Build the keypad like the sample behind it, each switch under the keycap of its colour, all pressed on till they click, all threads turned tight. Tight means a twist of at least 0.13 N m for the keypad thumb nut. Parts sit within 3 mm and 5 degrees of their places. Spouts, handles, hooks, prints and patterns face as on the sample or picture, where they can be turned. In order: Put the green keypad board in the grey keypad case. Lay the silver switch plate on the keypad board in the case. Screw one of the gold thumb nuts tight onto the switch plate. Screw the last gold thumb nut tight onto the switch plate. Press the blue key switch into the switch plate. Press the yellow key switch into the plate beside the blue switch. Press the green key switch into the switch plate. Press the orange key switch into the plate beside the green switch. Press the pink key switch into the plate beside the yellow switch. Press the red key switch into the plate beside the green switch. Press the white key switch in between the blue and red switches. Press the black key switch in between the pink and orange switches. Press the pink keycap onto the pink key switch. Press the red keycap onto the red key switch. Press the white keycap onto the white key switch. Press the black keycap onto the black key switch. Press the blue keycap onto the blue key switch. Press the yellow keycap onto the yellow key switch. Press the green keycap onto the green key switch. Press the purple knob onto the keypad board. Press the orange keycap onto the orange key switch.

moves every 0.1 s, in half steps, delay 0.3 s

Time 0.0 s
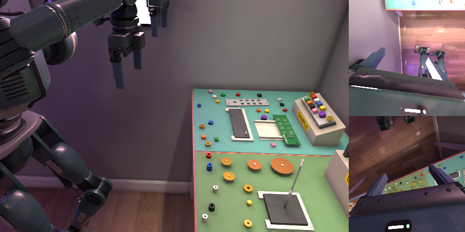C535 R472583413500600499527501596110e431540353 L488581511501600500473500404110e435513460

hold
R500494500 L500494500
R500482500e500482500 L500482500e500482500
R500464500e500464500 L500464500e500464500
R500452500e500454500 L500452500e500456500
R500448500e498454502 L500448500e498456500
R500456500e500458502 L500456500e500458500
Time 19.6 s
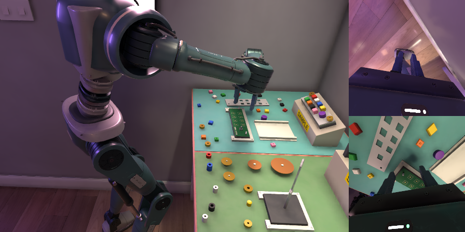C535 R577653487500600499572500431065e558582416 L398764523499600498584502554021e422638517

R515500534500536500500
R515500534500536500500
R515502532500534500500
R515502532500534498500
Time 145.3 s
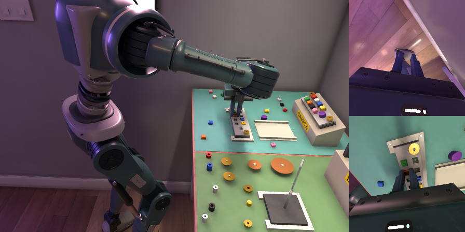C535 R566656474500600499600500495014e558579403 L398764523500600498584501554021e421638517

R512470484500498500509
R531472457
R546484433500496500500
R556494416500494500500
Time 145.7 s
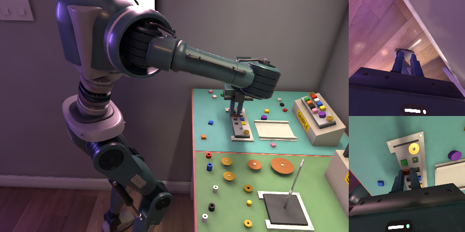C535 R566655473500600498600500495017e558578403 L398764523499600498584502554021e422638517

R557498414500494500500
R559500414500494500500
R558502416500494500500
R556506416500494500500
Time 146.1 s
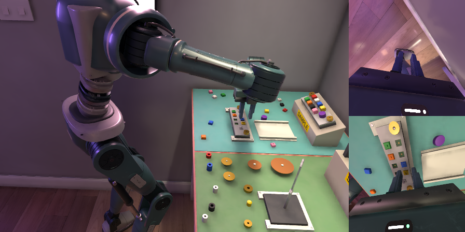C535 R575651460500600499600500498026e556575391 L398764523499600498584502554021e422638517

R552508422500494500500e487488468
R540514445500494500500
R525518465
R512516484500496500500
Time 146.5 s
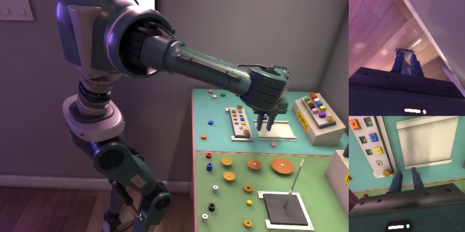C535 R587651441500600499600500503026e552573380 L398764523499600498584502554021e422638517

R504506494
hold
hold
R500512500500498498500
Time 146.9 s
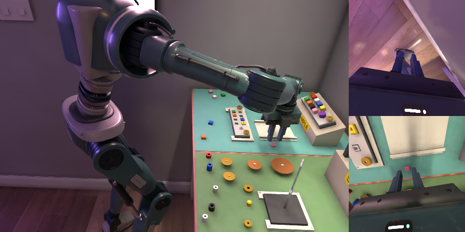C535 R593654433499600499600501506026e551572378 L398764523499600498584502554021e422638517

R500524500500496498500
R500526498
R500520500
R500512500
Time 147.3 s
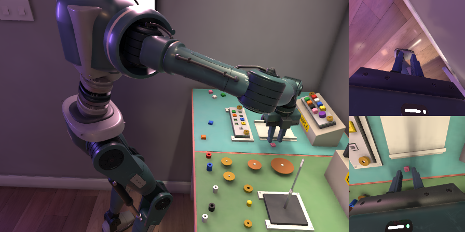C535 R593656433500600499600500508026e551573378 L398764523499600498584502554021e422638517

R500504500
hold
R500500500500500500481
hold
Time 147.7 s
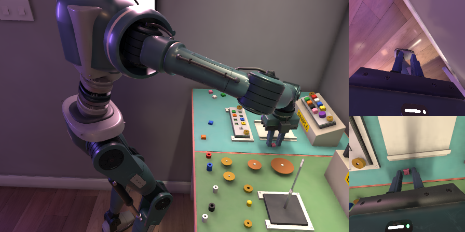C535 R593660433500600499600500508026e551574379 L398764523499600498584502554021e422638517

hold
hold
R500496500
R498478502
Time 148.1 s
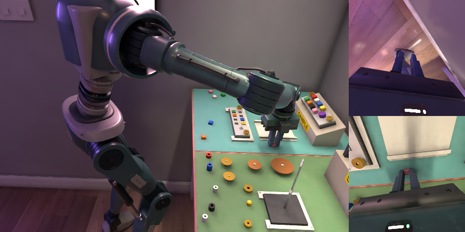C535 R593660432500600499600500509014e551574379 L398764523499600498584502554021e422638517

R492458508
R469454531500504500500
R444460554498506502500
R428474570498508502500
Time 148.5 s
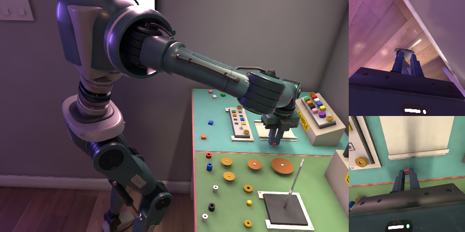C535 R593656433500600499600500508014e551574378 L398764523499600498584502554021e422638517

R422490574500510500500
R420500574502510500500
R424506570500508502500e517506542
R442510556500508502500
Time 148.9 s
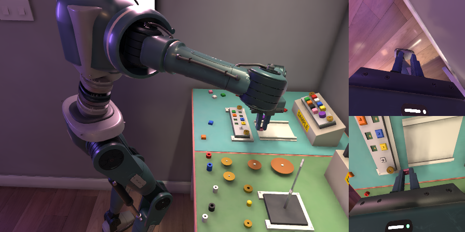C535 R581649445500600498600500503014e552572379 L398764523499600498584502554021e422638517

R459510539500508500500
R480508517500506500500
hold
hold
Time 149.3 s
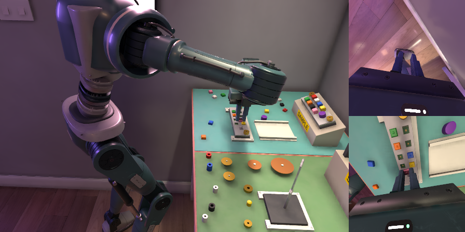C535 R566651459500600499600500497014e555574388 L398764523499600498584502554021e422638517

R500500500
R500502500
R500510500
R500518500
R500516500
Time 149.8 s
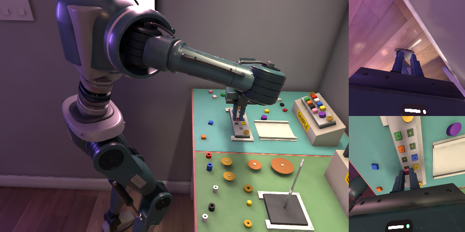C535 R565651460500600499600500495014e555575389 L398764523499600498584502554021e422638517

R500510500
R500508500
R500510500
R500512500
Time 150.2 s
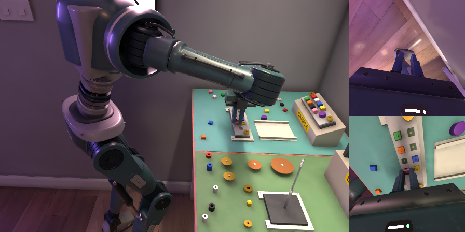C535 R565654460500600499600500495014e555576390 L398764523499600498584502554021e422638517

R500514500
hold
hold
R500524500
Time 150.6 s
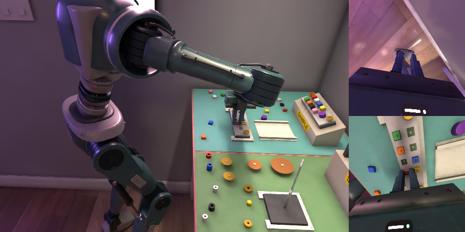C535 R565656460500600499600500495014e555577390 L398764523499600498584502554021e422638517

R498532500
R500536500
hold
hold
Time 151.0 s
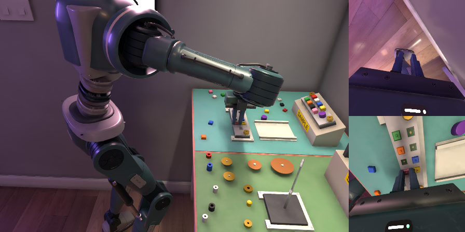C535 R565656460501600499600499495014e555577391 L398764523500600498584501554021e422638517

R500516500
R500504500500500500510
R500500500500500500503
R500498500
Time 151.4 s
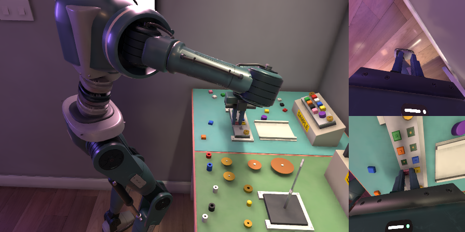C535 R565656460501600499600499495014e555577391 L398764523500600498584501554021e422638517

R504488502
R500474502
R500458500
R500452498
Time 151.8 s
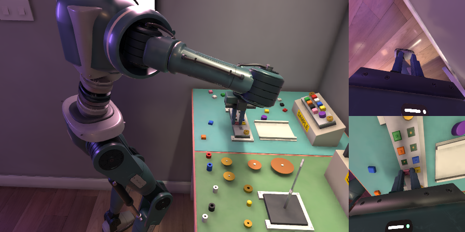C535 R565656460500600498600500495017e555577390 L398764523499600498584502554021e422638517

R500458500
R500470500
R500482500
hold
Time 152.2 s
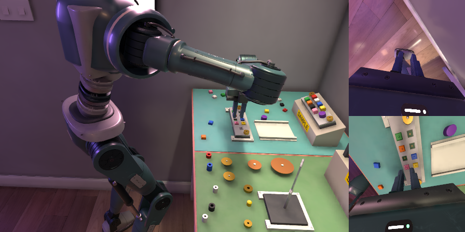C535 R565647460500600499600499495017e555574389 L398764523499600498584502554021e422638517

hold
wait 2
R496502500 B501499500
R492502498 B503498500
R488502498 B505498500
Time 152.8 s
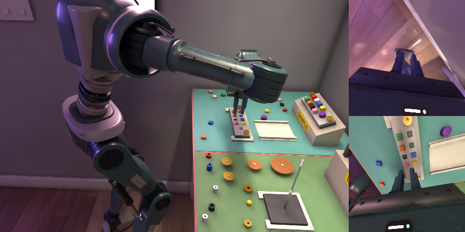C535 R565644460500600499600499495017e555572388 L398764523499600498584502554021e422638517

R486500498 B507497500
R482500499 B508497500
R478500497 B510496500
R476500495 B511495500
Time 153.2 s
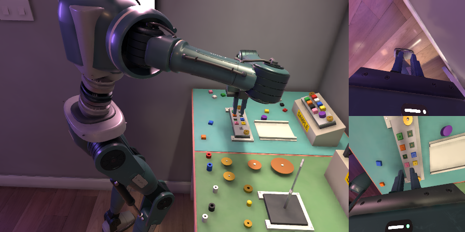C535 R565644460501600499600499495017e556572388 L400764523499600498584502554021e423638517

R476502495 B512494500
R472502495 B513494499
R470500495 B513494499
R470500495 B514494500
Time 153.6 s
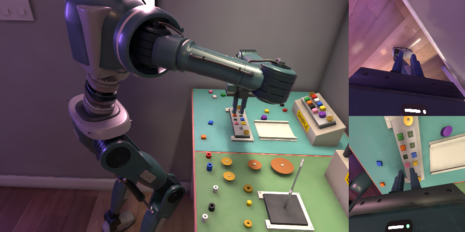C535 R565644460501600499600499495017e560573388 L405764524499600498584502554021e428638518

R468500495e500494494 B514494500
R466500497 B515494500
R468500497 B515494500
R468500495 B515493500
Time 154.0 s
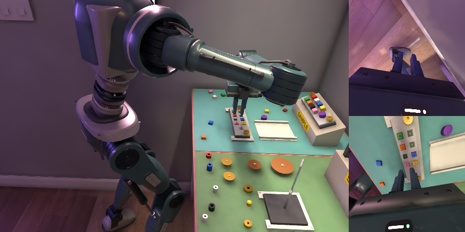C535 R564644460501600499600499495017e566573387 L411764525499600498584502554021e434638519

R470500495500500502500 B514493500
R472500495 B513494500
R472500497 B512495500
R474500497 B511495500
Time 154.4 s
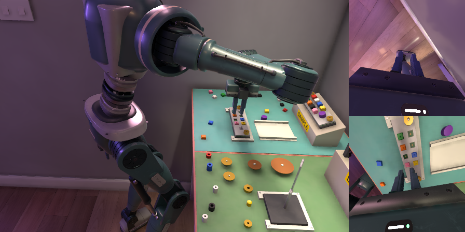C535 R564644460501600499600499495017e573573388 L418764526499600498584502554021e441638520

R478500497 B510496500
R482500497 B509496500
R484500498 B508497499
R486500498 B506497499
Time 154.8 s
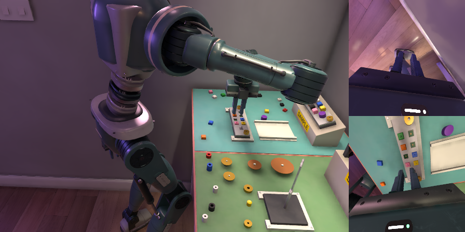C535 R564644460500600499600500495017e579574389 L424764527499600498584502554021e447638521

R490500498 B504498500
R494500498 B502499501
hold
hold
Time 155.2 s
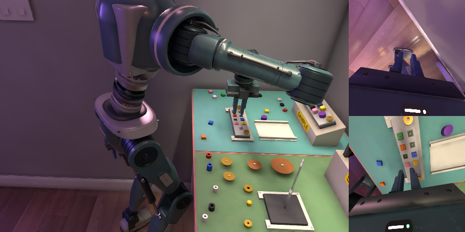C535 R565644460500600499600500495017e582574389 L427764528499600498584502554021e451638522

R502498500
R510486504
R522476511500498500509
R549480527500488500500
R577490540500478500500
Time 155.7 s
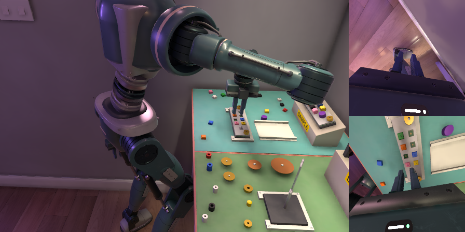C535 R564644460500600499600500495017e583574389 L428764528499600498584502554021e451638522

R591498547500474500500
R594498549500474500500
R594498549500474500500
R594500549502472498500
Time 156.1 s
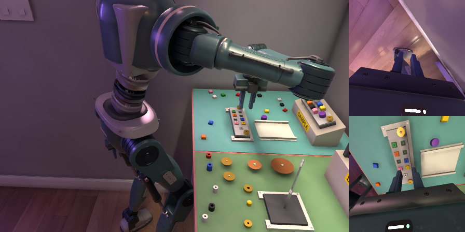C535 R575640465500600499600500503026e584572393 L428764528499600498584502554021e451638522

R593502547502472498500e512494554
R595502547502472498500
R593506547500474498500
R589516545500474498500
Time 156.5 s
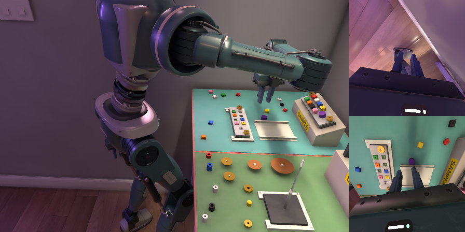C535 R595640476499600499597501523026e587572403 L428764528499600498584502554021e451638522

R577540540500472498500
R559560530500472500500
R535562517500474500500
R516550508502474498500
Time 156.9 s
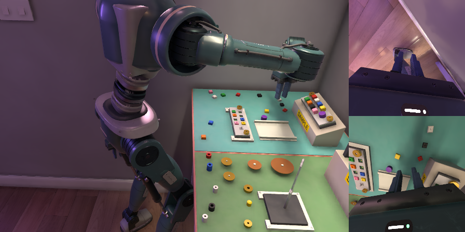C535 R615641486500600499591501542026e589573418 L428764528499600498584502554021e451638522

R504528500
R500510498500496498500
hold
hold
